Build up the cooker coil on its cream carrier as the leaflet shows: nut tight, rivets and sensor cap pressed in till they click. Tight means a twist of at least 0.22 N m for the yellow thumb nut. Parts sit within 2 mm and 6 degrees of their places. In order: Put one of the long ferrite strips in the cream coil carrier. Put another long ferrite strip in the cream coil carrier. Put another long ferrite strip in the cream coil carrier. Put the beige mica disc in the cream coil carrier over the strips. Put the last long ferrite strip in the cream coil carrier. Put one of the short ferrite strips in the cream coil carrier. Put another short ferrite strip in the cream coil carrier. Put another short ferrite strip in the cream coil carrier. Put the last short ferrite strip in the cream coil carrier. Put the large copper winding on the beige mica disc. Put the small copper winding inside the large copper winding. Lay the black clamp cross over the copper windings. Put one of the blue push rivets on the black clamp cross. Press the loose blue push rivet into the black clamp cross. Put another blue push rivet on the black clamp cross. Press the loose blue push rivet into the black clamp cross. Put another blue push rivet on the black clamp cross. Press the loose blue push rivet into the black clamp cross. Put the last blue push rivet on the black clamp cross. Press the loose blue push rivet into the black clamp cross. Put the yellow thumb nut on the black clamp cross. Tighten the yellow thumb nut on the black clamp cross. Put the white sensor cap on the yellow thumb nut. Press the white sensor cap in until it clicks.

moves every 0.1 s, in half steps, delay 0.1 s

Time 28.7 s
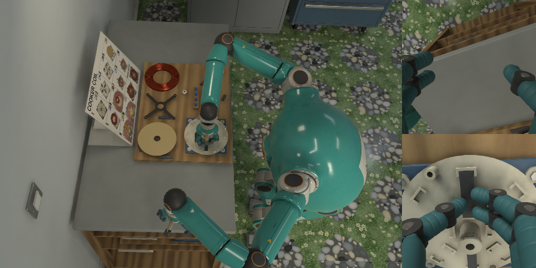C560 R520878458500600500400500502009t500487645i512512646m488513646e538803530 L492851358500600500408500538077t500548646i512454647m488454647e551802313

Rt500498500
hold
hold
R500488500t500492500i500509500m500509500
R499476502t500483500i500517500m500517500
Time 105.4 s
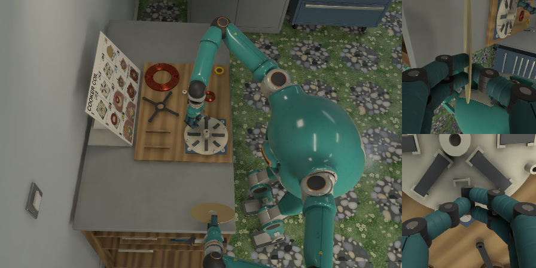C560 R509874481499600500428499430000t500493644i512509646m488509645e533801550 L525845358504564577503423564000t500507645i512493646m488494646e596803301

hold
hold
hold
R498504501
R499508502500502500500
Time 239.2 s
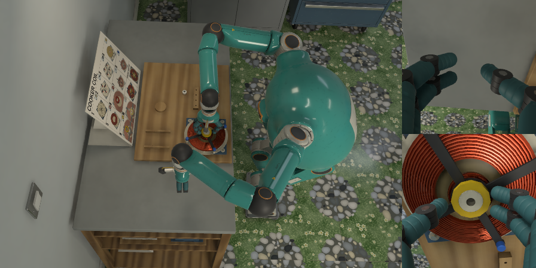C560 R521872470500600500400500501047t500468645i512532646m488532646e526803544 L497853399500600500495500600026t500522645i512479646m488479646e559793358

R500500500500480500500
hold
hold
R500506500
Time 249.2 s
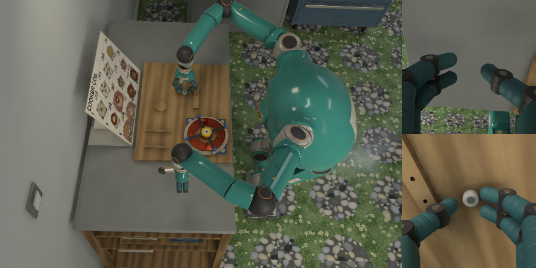C560 R496876528500600500404500528023t500479645i512520646m488520647e540807588 L496853399500600500495500600026t500522645i512479646m488479646e559792358

R500518500
R500512500
R500504500
hold
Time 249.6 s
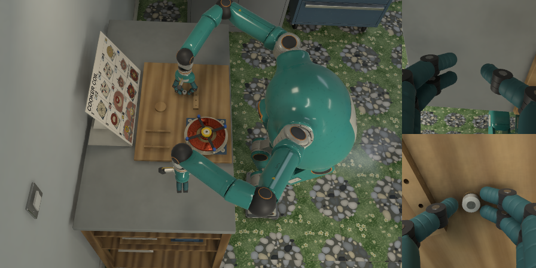C560 R496880528500600500404500527023t500479645i512520646m488520647e540809588 L496853399500600500495500600026t500522645i512479646m488479646e559792358

hold
Rt500504500i500495500m500495500
hold
Rm500495500
Rt500504501i500495500m500495500
Rt500504501i500495500m500495500
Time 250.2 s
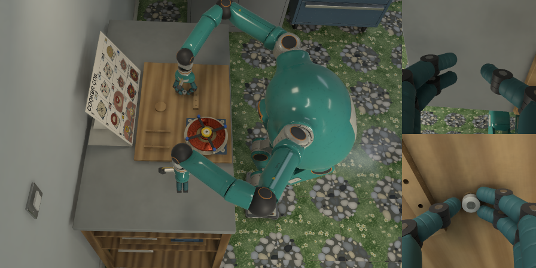C560 R496880528500600500404500527016t500483645i512516647m488516647e540809588 L496853399500600500495500600026t500522645i512479646m488479646e559792358

Rt500504500i500495500m500494500
Rt500502499i500499499m500498499
Rt500505498i500497499m500496498
Rt500508497i500495498m500495497
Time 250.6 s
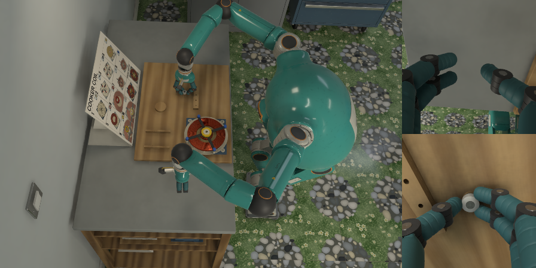C560 R496880528500600500404500527012t500484646i512514647m488513647e540809588 L496853399500600500495500600026t500522645i512479646m488479646e559792358

hold
Rm500494498
hold
hold
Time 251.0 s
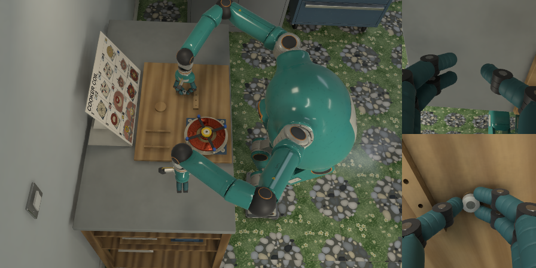C560 R496880528500600500404500527011t500485646i512513647m488513647e540809588 L496853399500600500495500600026t500522645i512479646m488479646e559792358

hold
R500494500
R500488500
R500484500
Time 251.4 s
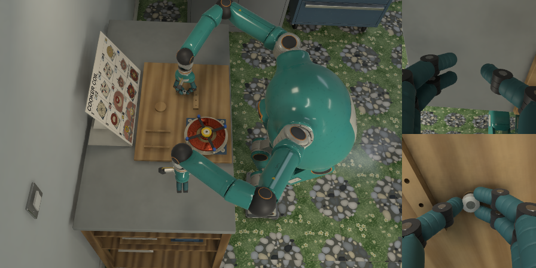C560 R496879528500600500404500527011t500485646i512513647m488513647e540809588 L496853399500600500495500600026t500522645i512479646m488479646e559792358

R501480498
R507462481
R517446460
R532452426
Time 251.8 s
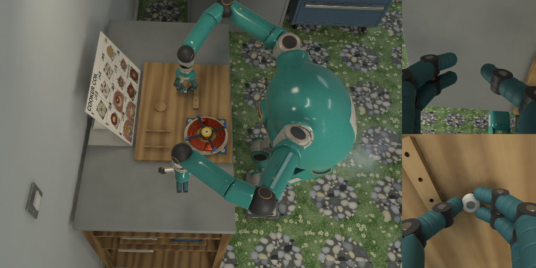C560 R497872525500600500404500528011t500485646i512513647m488513647e540807588 L496853399500600500495500600026t500522645i512479646m488479646e559793358

R546468399e470474440
R548484388
R550494385
R550500385
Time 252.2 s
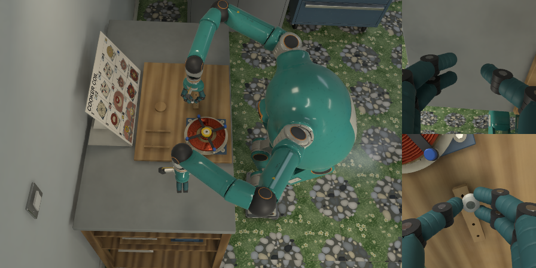C560 R507866503500600500404499527011t500485646i512513647m488513647e534802576 L496853399500600500495500600026t500522645i512479646m488479646e559792358

R550500387
R548500392e480492402
R544500402
R531508428
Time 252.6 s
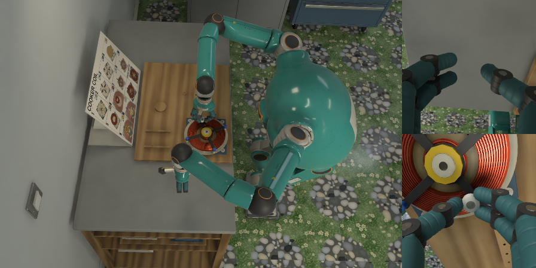C560 R518866478499600501404499527011t500485646i512513647m488513647e527801555 L496853399500600500495500600026t500522645i512479646m488479646e559793358

R519516457
R507512481
hold
R500500500
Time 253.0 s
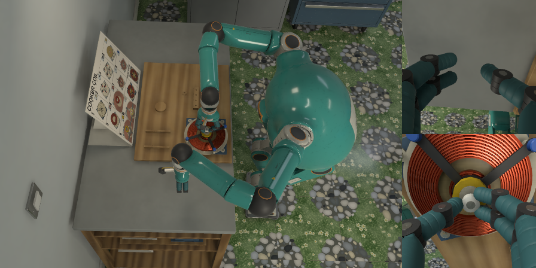C560 R521868470499600500404499528011t500485646i512513647m488513647e526802544 L496853399500600500495500600026t500522645i512479646m488479646e559793358

hold
R500500500499500498500
R501502502499500496500
R499506502498500494500
R498508501498500494500
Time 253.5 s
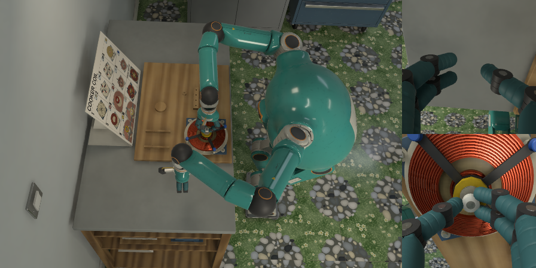C560 R521869470501600499404501527011t500485646i512513647m488513647e526802545 L496853399500600500495500600026t500522645i512479646m488479646e559793358

R500508500
R500508500
R500506500
R500504500
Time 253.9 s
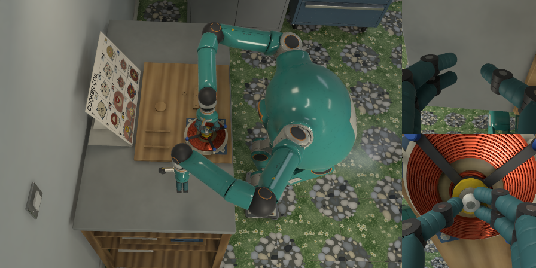C560 R521871470503600499404504527011t500485646i512513647m488513647e526804545 L496853399500600500495500600026t500522645i512479646m488479646e559793358

hold
hold
Rt500504499i500497499m500497499
Rt500499500i500499500m500499500
R500500500t500498500i500502500m500502500
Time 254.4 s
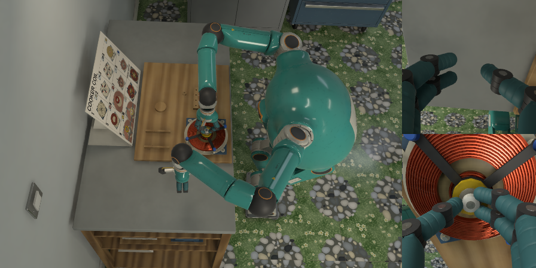C560 R521871470503600499404503527011t500485646i512513647m488513647e526804545 L496853399500600500495500600026t500522645i512479646m488479646e559793358

Rt500497500i500503500m500503500
Rt500497500i500505500m500505500
Rt500496500i500505500m500505500
Rt500498500
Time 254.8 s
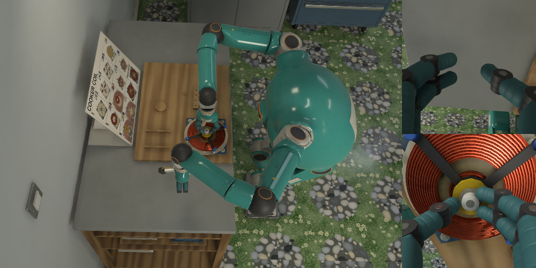C560 R521871470503600499404503527018t500481646i512517647m488516647e526804545 L496853399500600500495500600026t500522645i512479646m488479646e559793358

hold
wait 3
R500498500
R500492500502500501500
R500482500502500506500
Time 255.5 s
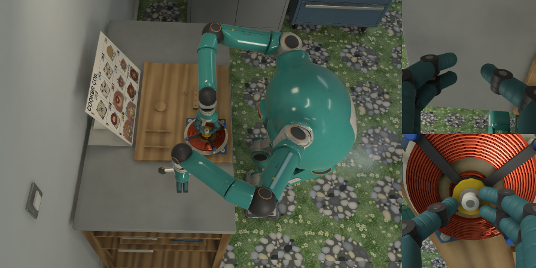C560 R521870470503600500404503528022t500480646i512519647m488519647e526804545 L496853399500600500495500600026t500522645i512479646m488479646e559793358

R490480501502500506500
R469488507501500504500
R464500506
R480508504
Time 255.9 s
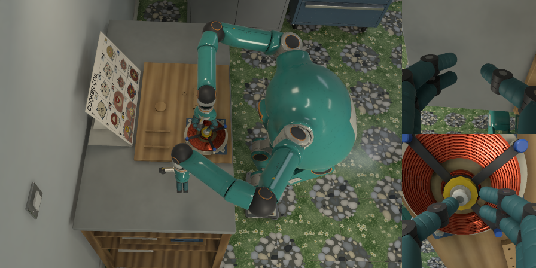C560 R517867471500600500404500528022t500480646i512519647m488519647e526802545 L497853399500600500495500600026t500522645i512479646m488479646e559793358

R496510501
R500510500
R500512500
R500516500t500499500
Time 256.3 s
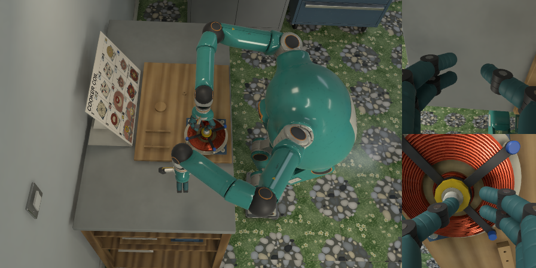C560 R516868471500600500404500527022t500481646i512519647m488519647e526803545 L497853399500600500495500600026t500522645i512479646m488479646e559793358

R500516500t500499500
hold
R498514501
Rt500498501
hold
R498510501t500488502i500509500m500509500
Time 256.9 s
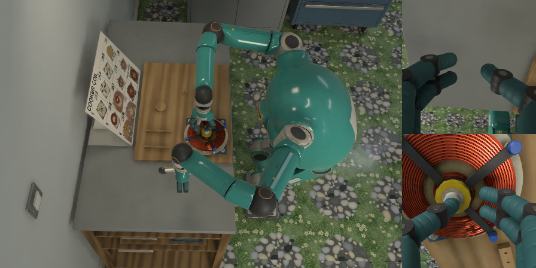C560 R516869471501600500404501527021t500481644i512519647m488519647e526804545 L497853399500600500495500600026t500522645i512479646m488479646e559793358

R498500501t500476501i500517500m500517500
R500492500t500471501i500518500m500518500
R502482499t500474499e503482497
R511464501t500494499e506468500
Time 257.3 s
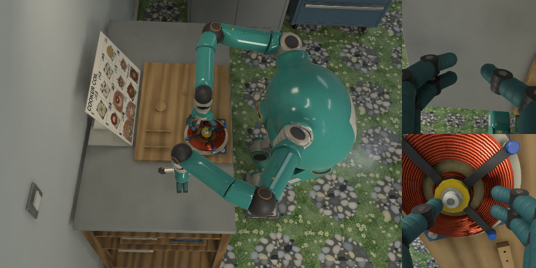C560 R515868471500600500404500527059t500458646i512534647m488534647e526804545 L496853399500600500495500600026t500522645i512479646m488479646e559793358

R524442503t500505500e508462506
R539424505t500509501
R550412506
R549420504t500503500
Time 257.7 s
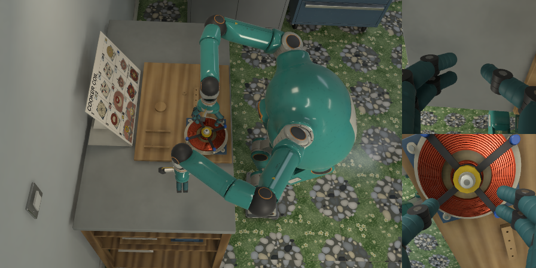C560 R522854472500600500404500527062t500459646i512538647m488538647e528795547 L496853399500600500495500600026t500522645i512479646m488479646e559792358

R538434503
R524460503
R509484502
hold
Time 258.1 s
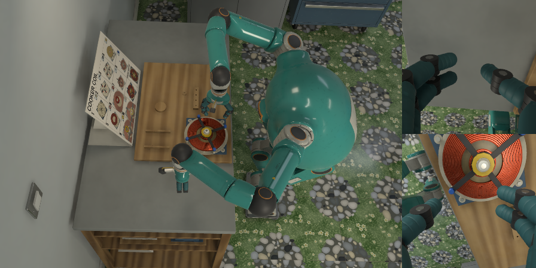C560 R529842472500600500404500527060t500461645i512538647m488538647e530787548 L497853399500600500495500600026t500522645i512479646m488479646e559792358

hold
R500500500
hold
hold
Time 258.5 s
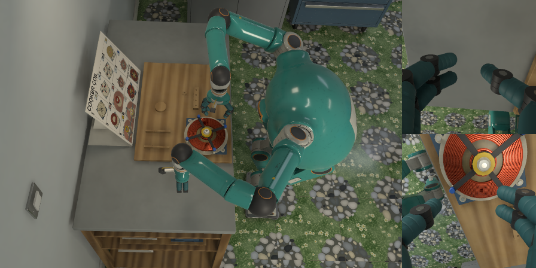C560 R529841472500600500404500527060t500461645i512538647m488538647e530787548 L496853399500600500495500600026t500522645i512479646m488479646e559792358

hold
hold
hold
hold
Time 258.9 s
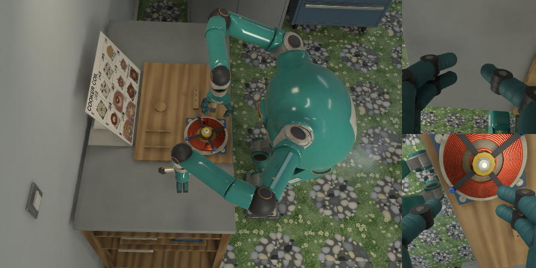C560 R529841472500600500404500527060t500461645i512538647m488538647e530787548 L496853399500600500495500600026t500522645i512479646m488479646e559792358

done
